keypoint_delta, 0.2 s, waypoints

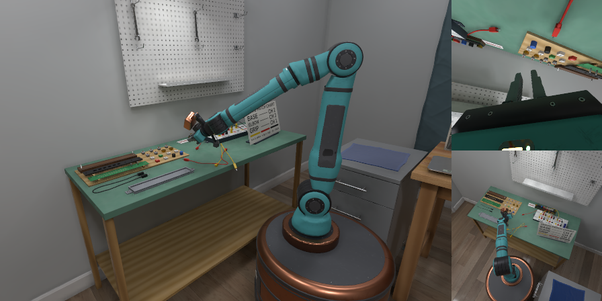R -183 386 1263, -65 47 59, -41 44 -80, 19. Base. Camera 1252, -1 34 94, 100 2 0

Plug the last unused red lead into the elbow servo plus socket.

R500518477495512490489497486 B500500500
